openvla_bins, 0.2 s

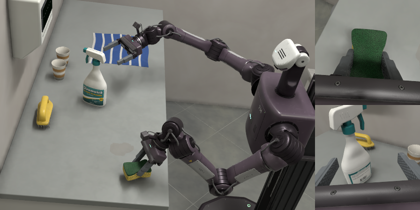R -197 -220 1927, -82 47 -33, -57 -57 59, 110. L -72 231 1617, -60 72 35, -34 -63 70, 48. Camera 1249, 13 -77 -62

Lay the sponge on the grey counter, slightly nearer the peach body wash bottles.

128 128 128 128 128 128 255 130 129 126 128 128 128 109
